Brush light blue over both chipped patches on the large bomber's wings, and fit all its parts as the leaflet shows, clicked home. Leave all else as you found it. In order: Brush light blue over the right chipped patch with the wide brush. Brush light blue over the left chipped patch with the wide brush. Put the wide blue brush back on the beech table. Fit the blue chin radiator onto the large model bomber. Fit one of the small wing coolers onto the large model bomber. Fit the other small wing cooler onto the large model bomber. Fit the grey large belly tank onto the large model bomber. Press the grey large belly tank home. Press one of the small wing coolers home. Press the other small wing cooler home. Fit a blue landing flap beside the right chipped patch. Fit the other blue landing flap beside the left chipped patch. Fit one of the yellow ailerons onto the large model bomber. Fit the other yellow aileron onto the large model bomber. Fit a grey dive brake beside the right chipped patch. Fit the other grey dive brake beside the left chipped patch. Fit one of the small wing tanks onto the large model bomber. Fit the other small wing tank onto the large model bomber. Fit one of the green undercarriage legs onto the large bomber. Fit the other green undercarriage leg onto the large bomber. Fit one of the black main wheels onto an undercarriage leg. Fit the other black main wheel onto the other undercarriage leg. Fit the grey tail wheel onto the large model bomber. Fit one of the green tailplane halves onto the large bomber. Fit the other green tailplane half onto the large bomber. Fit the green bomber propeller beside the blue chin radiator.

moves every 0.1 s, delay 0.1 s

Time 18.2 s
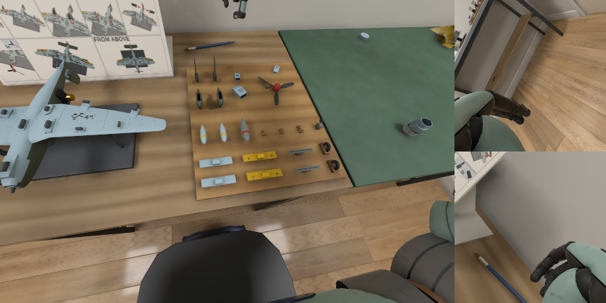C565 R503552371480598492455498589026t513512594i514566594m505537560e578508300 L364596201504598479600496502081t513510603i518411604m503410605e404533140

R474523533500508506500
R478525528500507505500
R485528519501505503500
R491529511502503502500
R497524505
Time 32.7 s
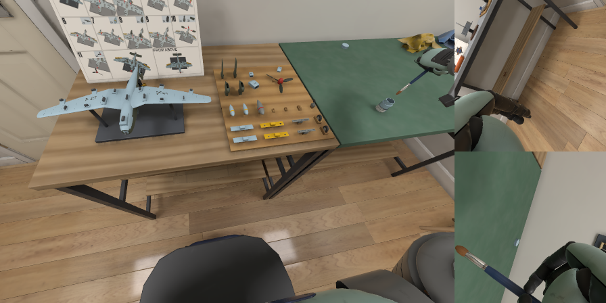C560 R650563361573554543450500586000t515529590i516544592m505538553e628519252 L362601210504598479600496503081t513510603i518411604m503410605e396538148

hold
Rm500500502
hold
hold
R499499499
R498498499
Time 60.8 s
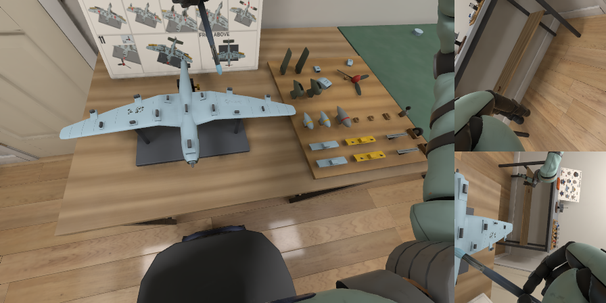C565 R490524312461574555418500443000t515529591i516545592m506537556e588526301 L364596201505598478600496502081t513510603i518411604m503410605e403532140

R460499491i501496497
R457500490t501505498i501495497m500500499
R459502489
R464506490501500501500t501506497i500494496m500500498 L501498499
R474513493
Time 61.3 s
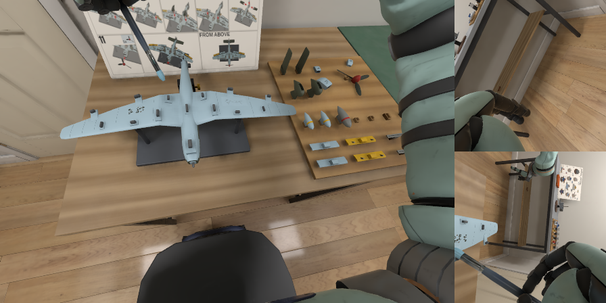C565 R468525307462574555418500443000t515529591i517544592m506537555e569522306 L364596201505598478600496502081t513510603i518411604m503410605e404532140

R485519496t501507497i501493496m500500498 L501498499
R494520498t500506498i501494497
R500516499t500504499i501496498
R501509499t500503499i500497498m500500501
R501502499m500500502
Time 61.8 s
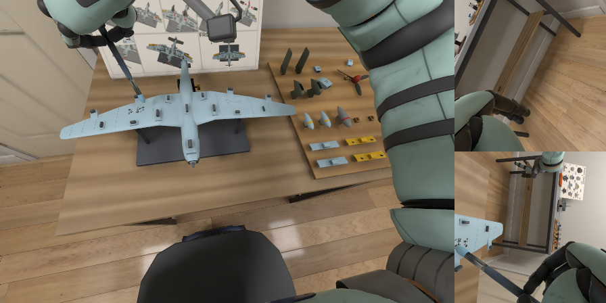C565 R462534306461574555418500443000t515529591i516544592m506537553e562527308 L364596201505598478600496502081t513510603i518411604m503410605e404532140

hold
Rm500500502
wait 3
R502498500
hold
hold
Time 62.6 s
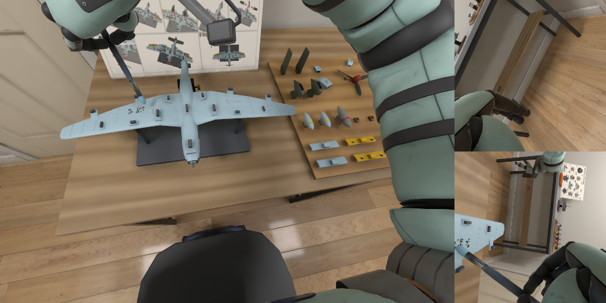C565 R462534306461574555418500443000t515529591i516545592m506537556e563528308 L364596201505598478600496502081t513510603i518411604m503410605e404532140

hold
R504502497
R506505496
R504505497
R500503498
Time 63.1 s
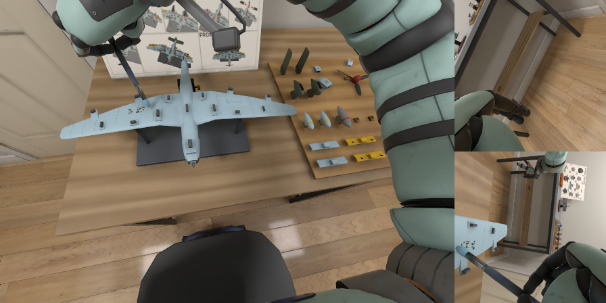C565 R463536305461574555418500443000t515529591i516545592m506537556e564529308 L364596201505598478600496502081t513510603i518411604m503410605e404532140

R496502498
R494501498
R493500497500501500500
R492500497
R492500497
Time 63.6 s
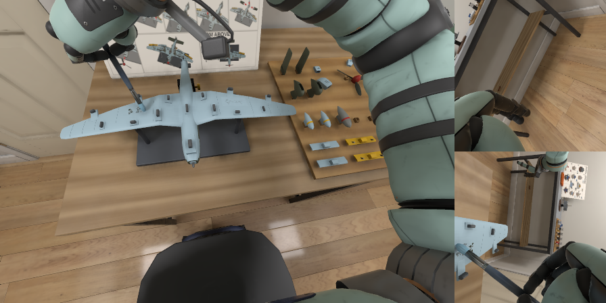C565 R460538305462574556418500443000t515529591i516545592m506537556e562529308 L364596201505598478600496502081t513510603i518411604m503410605e404532140

R492500498
R491500498
R491500497
R492500497
R492500498
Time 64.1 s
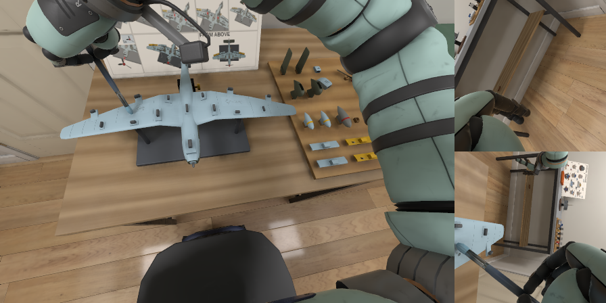C565 R454539304462574555418500443000t515529591i516545592m506537556e556529308 L364596201505598478600496502081t513510603i518411604m503410605e404532140

R493500500
R495500502
R500499504
R506498504
R510498503
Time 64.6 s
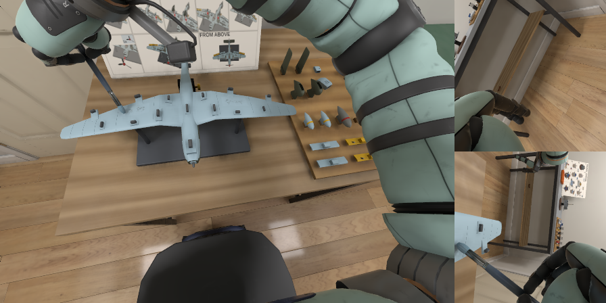C565 R452539305462574556418500443000t515529591i516545592m506537556e553530308 L364596201505598478600496502081t513510603i518411604m503410605e404532140

R511498501
R511497501
R511497501
R511498501
R511498501
